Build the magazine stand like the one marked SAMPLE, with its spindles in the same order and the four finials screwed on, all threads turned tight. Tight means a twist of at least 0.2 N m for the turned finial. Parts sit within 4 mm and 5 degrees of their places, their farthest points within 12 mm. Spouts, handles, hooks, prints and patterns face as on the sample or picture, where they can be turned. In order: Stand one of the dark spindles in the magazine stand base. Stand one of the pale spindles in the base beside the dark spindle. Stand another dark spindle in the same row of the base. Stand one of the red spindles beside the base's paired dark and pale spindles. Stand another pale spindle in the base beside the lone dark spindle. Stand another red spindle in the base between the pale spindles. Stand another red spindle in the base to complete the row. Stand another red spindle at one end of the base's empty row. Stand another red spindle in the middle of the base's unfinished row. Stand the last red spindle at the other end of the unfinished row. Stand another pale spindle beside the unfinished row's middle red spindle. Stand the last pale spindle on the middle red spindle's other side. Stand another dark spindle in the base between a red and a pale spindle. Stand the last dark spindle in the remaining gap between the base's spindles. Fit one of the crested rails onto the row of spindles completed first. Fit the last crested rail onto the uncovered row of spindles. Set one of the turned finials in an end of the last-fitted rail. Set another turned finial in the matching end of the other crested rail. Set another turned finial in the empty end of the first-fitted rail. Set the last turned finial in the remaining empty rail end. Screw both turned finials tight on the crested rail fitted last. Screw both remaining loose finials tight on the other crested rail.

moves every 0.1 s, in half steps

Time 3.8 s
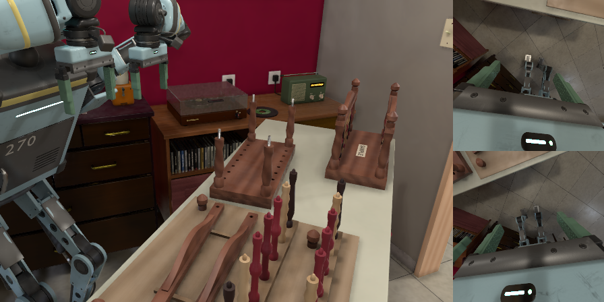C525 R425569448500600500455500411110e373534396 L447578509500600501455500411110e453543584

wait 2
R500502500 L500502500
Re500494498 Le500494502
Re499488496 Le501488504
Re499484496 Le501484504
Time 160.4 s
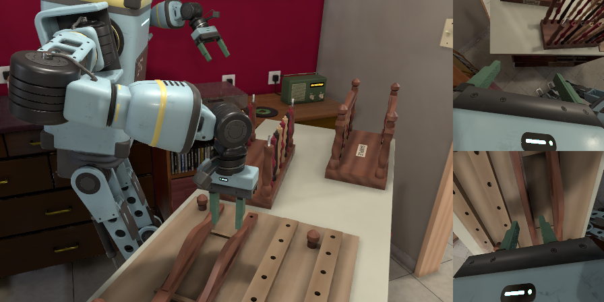C525 R501620410500600501406500534040e429543393 L492577632552577463442500419110e394548683

R498542482
R499528494
R498514500
R500504502
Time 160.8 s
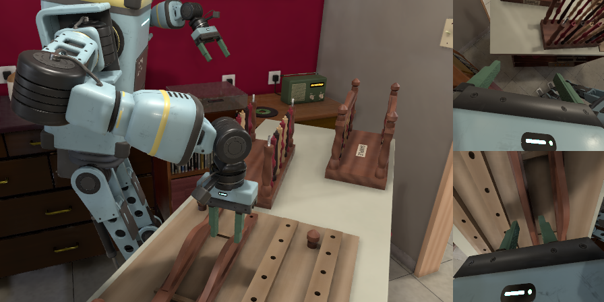C525 R500625409499600500406499535040e431543393 L492577632552577463442500419110e394548683

hold
hold
R500506500
R500516500
R500532500
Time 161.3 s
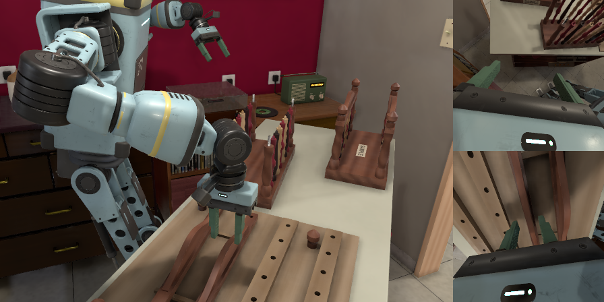C525 R501626409500600500406499535040e432543393 L492577632552577463442500419110e394548683

R500546500
R500552500
R500550500
R498538500
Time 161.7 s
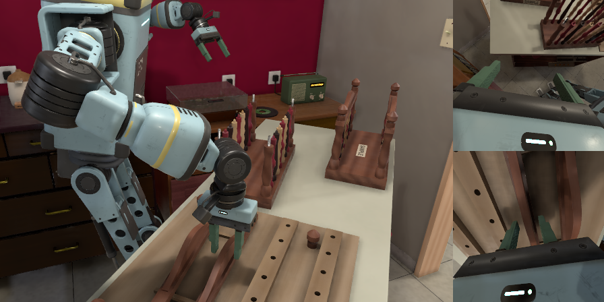C525 R501637409499600501406499535040e436544394 L492577632552577463442500419110e394548683

R500522500
R500510500
hold
R500500500
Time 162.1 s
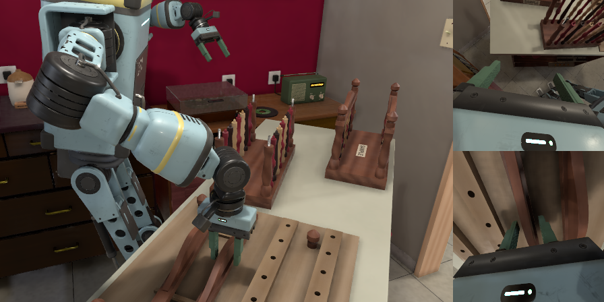C525 R501640409499600501406499535040e437544395 L492577632552577463442500419110e394548683

R500500500502500500460
hold
hold
hold
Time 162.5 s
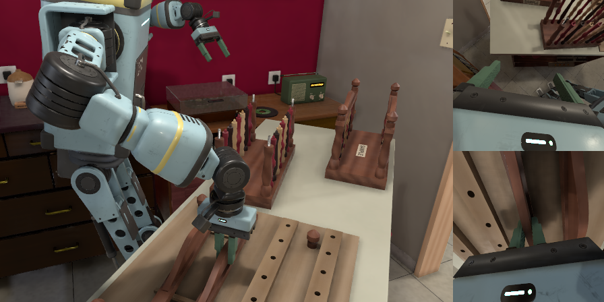C525 R501640409500600501406499535014e437544394 L492577632552577463442500419110e394548683

hold
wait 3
R500490500
R500478500
R500456508
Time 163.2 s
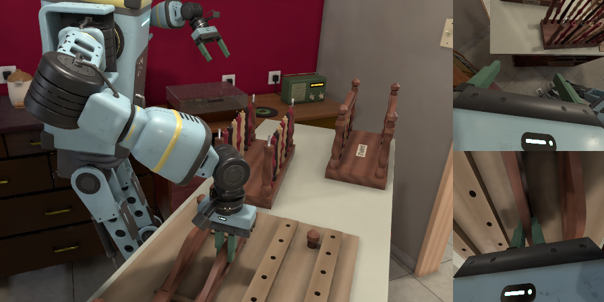C525 R500639409499600501406499535013e436544394 L492577632552577463442500419110e394548683

R496438519
R493428542
R491426563
R496428578
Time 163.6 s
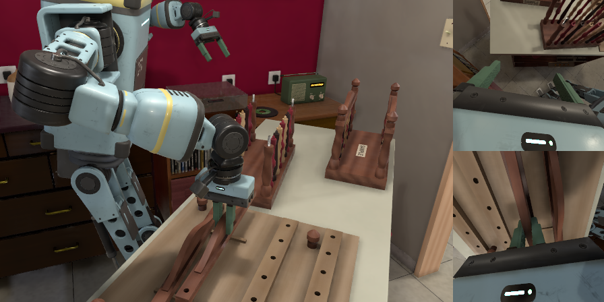C525 R499623417500600501406500535013e431543393 L492577632552577463442500419110e394548683

R502432585
R509438590
R517440590500498500500
R527442590e569476516
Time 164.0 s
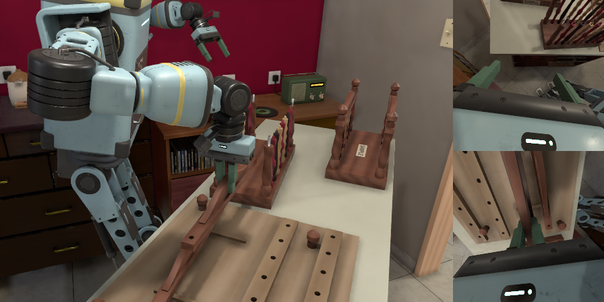C525 R501610436500600500406500535013e437541394 L492577632552577463442500419110e394548683

R531446591e576472523
R538446592e581470528
R538450592e585472535
R543452589500498500500e584470542
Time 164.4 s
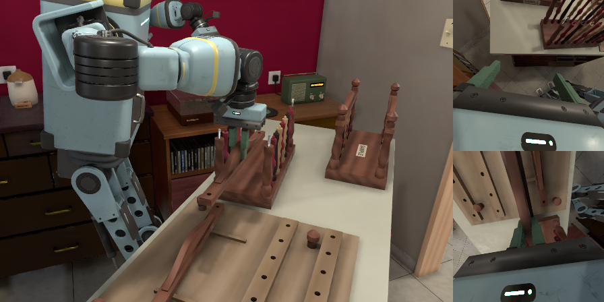C525 R508599455499600500406499534013e455535401 L492577632551577463442500419110e394548683

R545448589e582466548
R545452589502498500500e579466555
R546456591
R548454590
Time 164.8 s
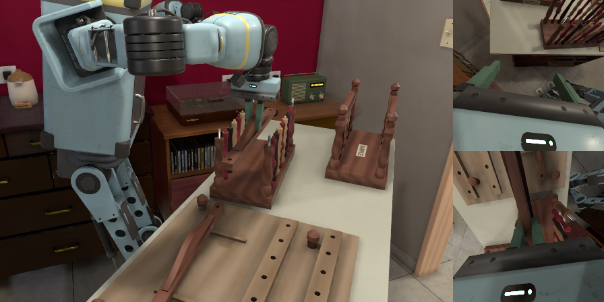C525 R518588474500600501406500533013e472528412 L492577632552577463442500419110e394548683

R546460591
R546464591500498500500
R548466592
R548474594e555478589
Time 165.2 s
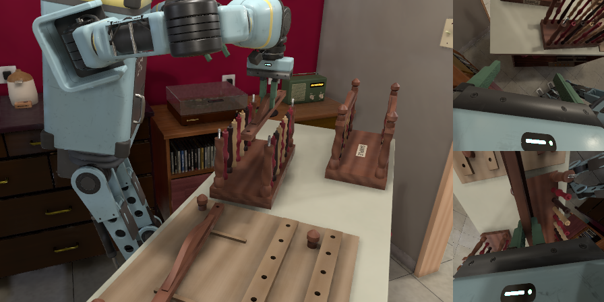C525 R528581493499600501405499532013e487523429 L492577632552577463442500419110e394548683

R548482594e550482592
R550496592e544492593
R549510586500498498500
R538526566
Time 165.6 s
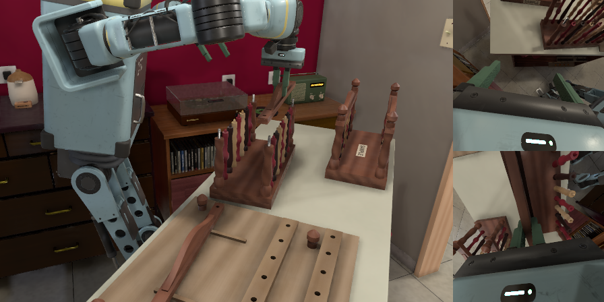C525 R538579513499600500405499532013e496522449 L492577632552577463442500419110e394548683

R527540541
R514538518
R505526505
R500514500
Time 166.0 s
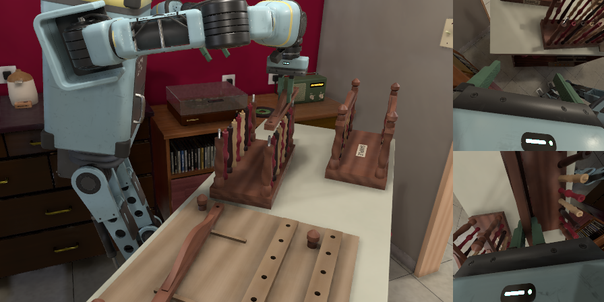C525 R542587519500600500405500532013e499526456 L492577632552577463442500419110e394548683

R500508498
hold
hold
hold
R500506500502500502500
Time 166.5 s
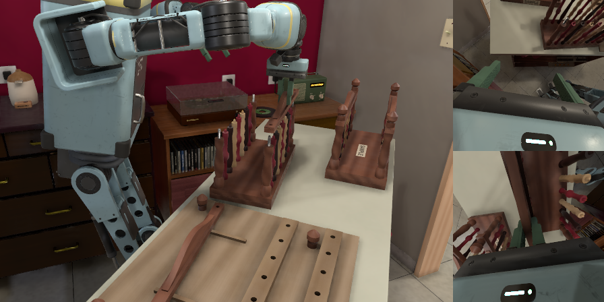C525 R542588518500600500405500532013e499526455 L492577632552577463442500419110e394548683

R500514498
R500516498
R500512500
R500510500
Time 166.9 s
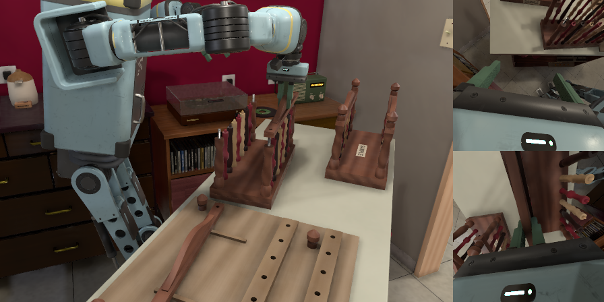C525 R542591518499600501405499532013e499528455 L492577632552577463442500419110e394548683

R498512500
R500514500
R500518500
hold
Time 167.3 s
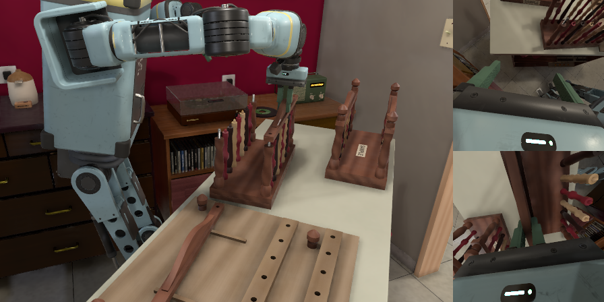C525 R542593518499600502405499532013e500530455 L492577632552577463442500419110e394548683

hold
R500498500
hold
hold
R500508500
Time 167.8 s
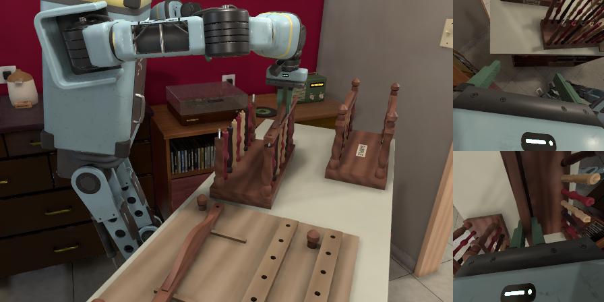C525 R542595518499600501405499532013e500530455 L492577632552577463442500419110e394548683

R500516500
R500520500
R500520500
R500524500
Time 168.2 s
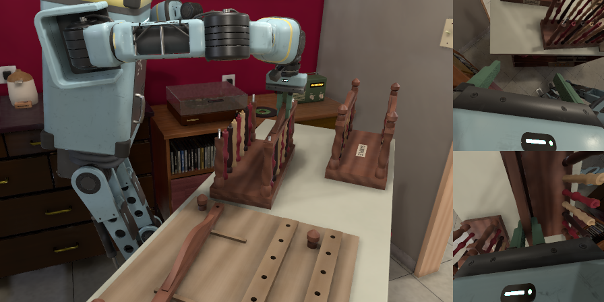C525 R542598518499600501405499532013e500532455 L492577632552577463442500419110e394548683

R500522500
R500522500
hold
hold
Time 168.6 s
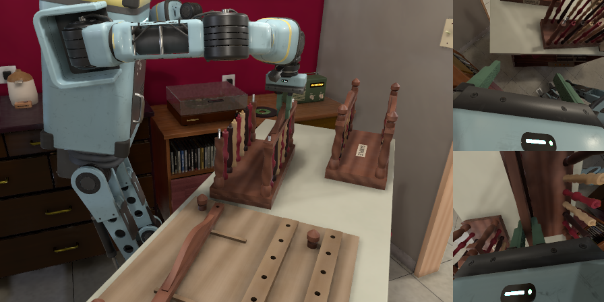C525 R542598518500600501405499532013e500532456 L492577632552577463442500419110e394548683

hold
R500512500
R500504500500500502519
R500502500
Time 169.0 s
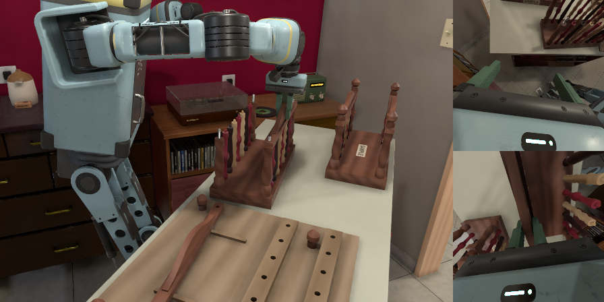C525 R542599518499600501405499532018e500532455 L492577632551577463442500419110e394548683

hold
hold
hold
hold
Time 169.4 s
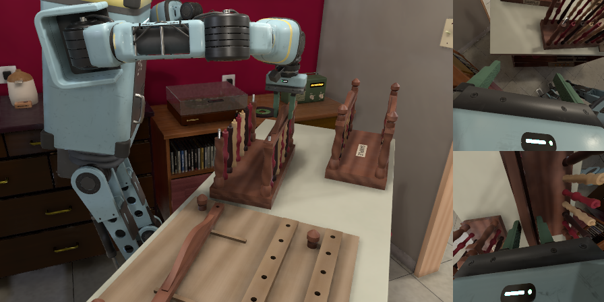C525 R542599518499600501405499532032e500532455 L492577632552577463442500419110e394548683

hold
R500490500
R500478498
R496460491
R490452480
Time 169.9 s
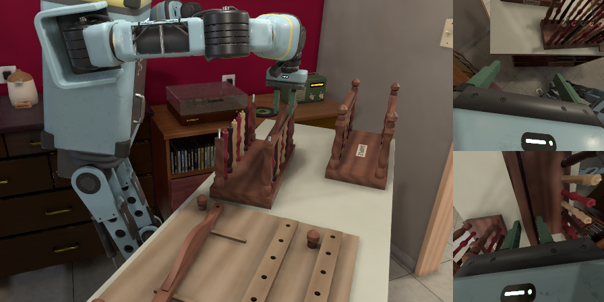C525 R542594518499600501405499532032e500530454 L492577632552577463442500419110e394548683

R478452455
R463464430500500500508e468474425
R453480412e458482409
R447496405e452496406
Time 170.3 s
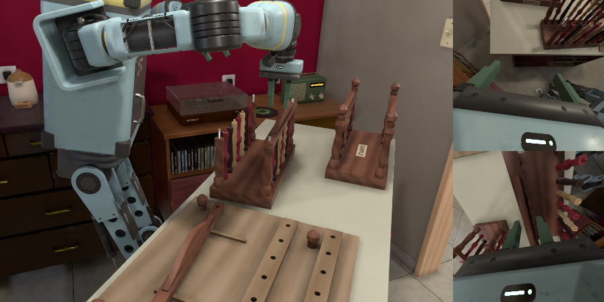C525 R535586504500600501405499532032e493525440 L492577632552577462442500419110e394548683

R445512405e446508407
R444518408e441512412
R444526410e438518417
R442530410500498502500e433520422
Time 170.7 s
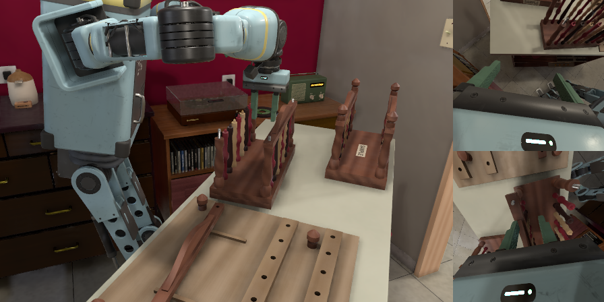C525 R524589487500600501405499532040e481527420 L492577632552577463442500419110e394548683

R442530410
R442530410
R444532410498500500500
R444532410
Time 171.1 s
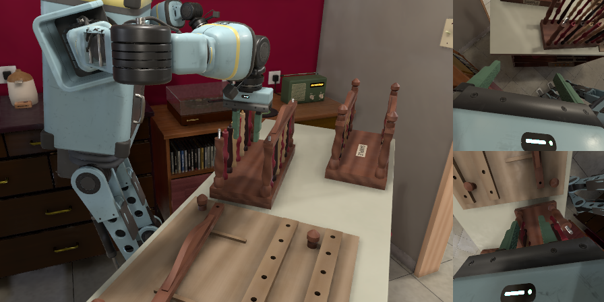C525 R510596465500600501405499531040e463533405 L492577632552577462442500419110e394548683

R444530410
R444530410
R444532410
R444534410
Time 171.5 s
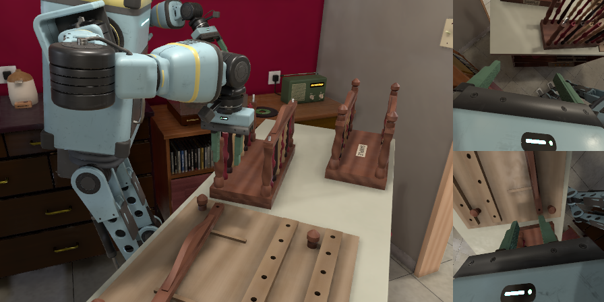C525 R500601449500600501405499531040e441539395 L492577632552577462442500419110e394548683

R444536410
R447540413498498500500
R450548417e411522494
R453556424
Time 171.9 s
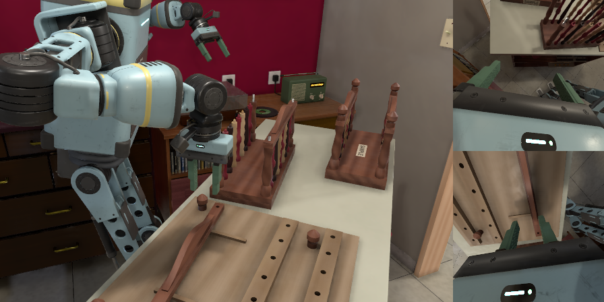C525 R487611428500600501405500530040e420544393 L492577632552577463442500419110e394548683

R463560442
R474558463
R488544484
R497530495
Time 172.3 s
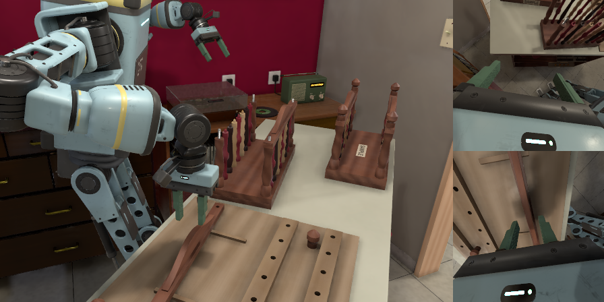C525 R481623419500600501405499530040e413545393 L492577632552577463442500419110e394548683

R500514500
R500504500
hold
hold
R500508502
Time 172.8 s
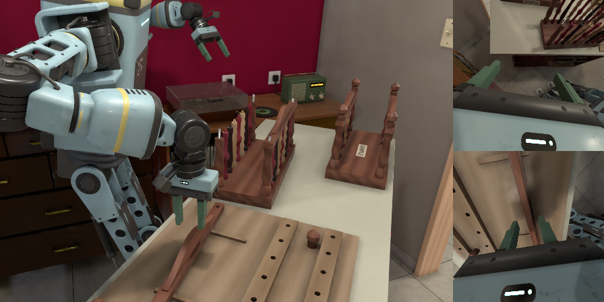C525 R481625419500600501405500530040e414545393 L492577632552577463442500419110e394548683

R500518502
R500532500
R502544500
R500552500
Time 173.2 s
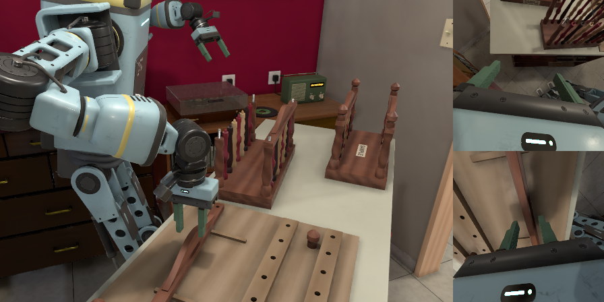C525 R481630419500600501405499530040e417545393 L492577632552577463442500419110e394548683

R500550500
R500538500
R500524500
R500510500
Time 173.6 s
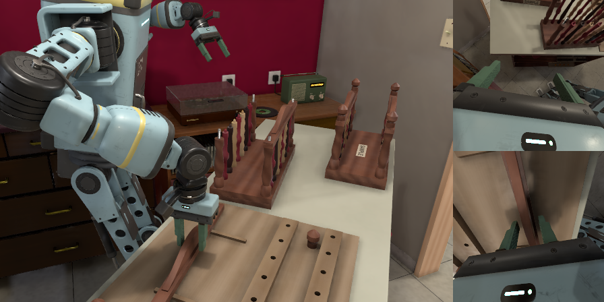C525 R481639419500600501405499530040e422544393 L492577632552577463442500419110e394548683

hold
hold
R500500500500500500460
hold
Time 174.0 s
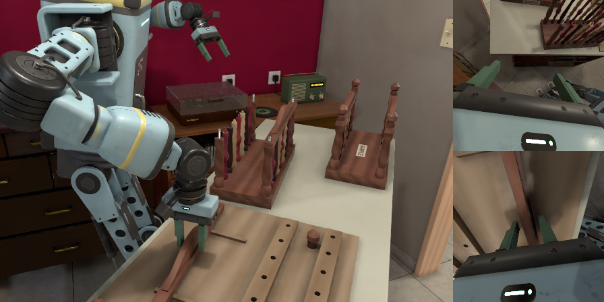C525 R481640419500600501405499530040e422544393 L492577632552577463442500419110e394548683

hold
hold
hold
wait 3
R500490500
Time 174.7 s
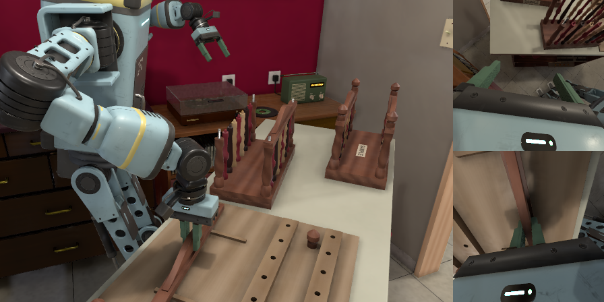C525 R481640419500600501405500530013e422544393 L492577632552577463442500419110e394548683

R500476502
R506454509
R515438521
R527428543
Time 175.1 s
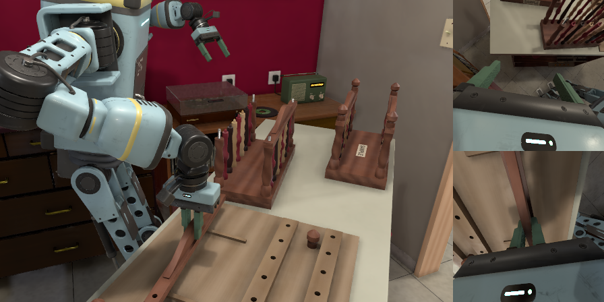C525 R482633420500600501405500530013e419544393 L492577632552577463442500419110e394548683

R536428564
R541432579
R542438585
R542444591
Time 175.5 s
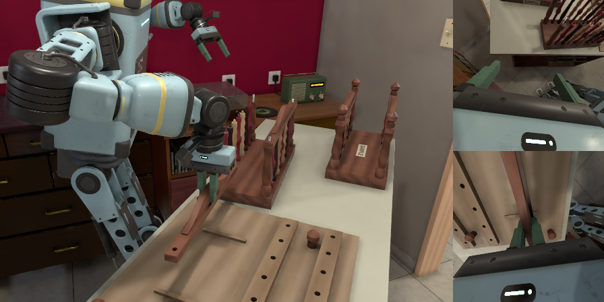C525 R491616436500600500405500530013e431543393 L492577632552577463442500419110e394548683

R538448594
R535452597e593478525
R531452600502502500500e595472533
R529450598
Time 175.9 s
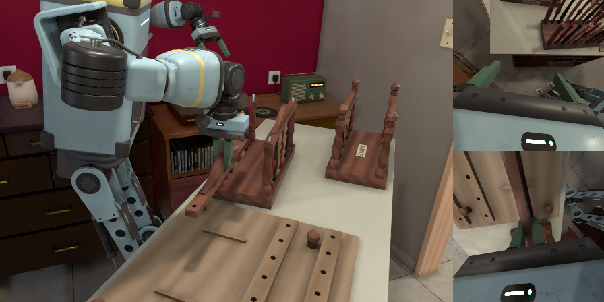C525 R498606457500600501405500531013e450538398 L492577632552577463442500419110e394548683

R525452599500500500500
R523448599
R519448598
R517446599e577460564
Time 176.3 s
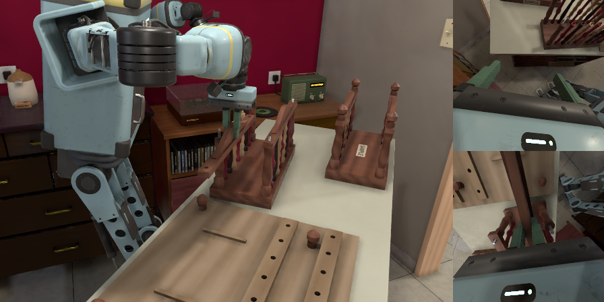C525 R503595478500600500405500531013e469532409 L492577632552577463442500419110e394548683

R515446599e572456571
R513446600e567460576
R511448602e562464581
R509456602500502500500e557466586
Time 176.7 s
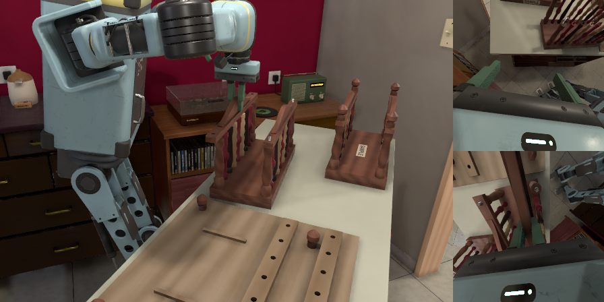C525 R506584499499600500405499531013e484523426 L492577632551577463442500419110e394548683

R510462606e552470591
R510480608e549480596
R510498604e543490595
R507522584
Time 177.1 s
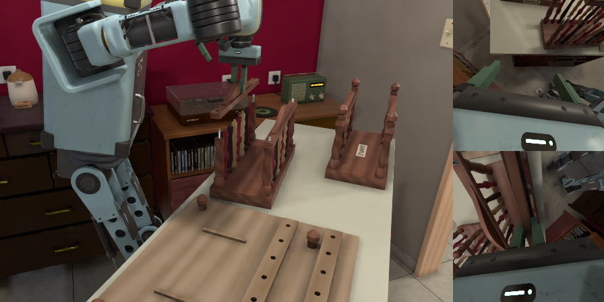C525 R508580521499600499405499532013e495519447 L492577632551577463442500419110e394548683

R506536558
R506538527
R504528507
R500516498
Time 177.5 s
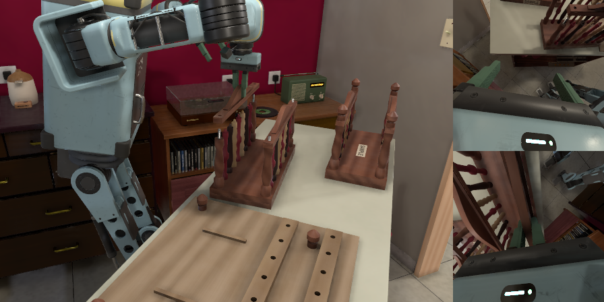C525 R509586530499600500405499532013e498522455 L492577632552577463442500419110e394548683

R500508498
R500502500
hold
hold
hold
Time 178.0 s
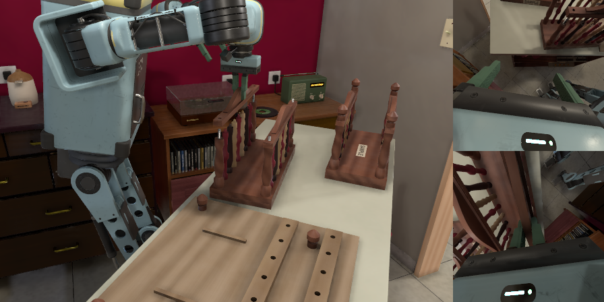C525 R509588529499600500405499532013e498523454 L492577632552577463442500419110e394548683

R500506500
R500512498502500500500
R500514498
R502512498
